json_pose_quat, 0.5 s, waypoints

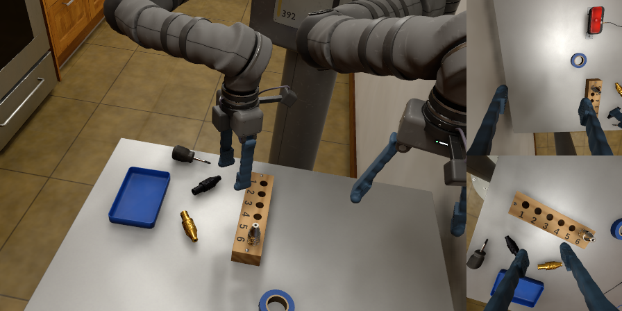R 514 35 129, 4 4 -100, 58 81 5, 56. L 589 340 281, 0 0 -100, 11 -99 0, 124. Camera 1099 304 759, -67 -31 -68, -48 88 7
{"right": {"position": [0.514, 0.035, 0.129], "rotation": [0.011, 0.306, 0.952, 0.023], "gripper": 0.056}, "left": {"position": [0.589, 0.340, 0.281], "rotation": [0.001, 0.998, 0.057, 0.000], "gripper": 0.124}}

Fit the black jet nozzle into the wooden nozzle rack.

{"right": {"position": [0.454, -0.034, 0.082], "rotation": [0.108, 0.194, 0.975, -0.017]}, "left": {"rotation": [0.000, 0.998, 0.057, 0.000]}}
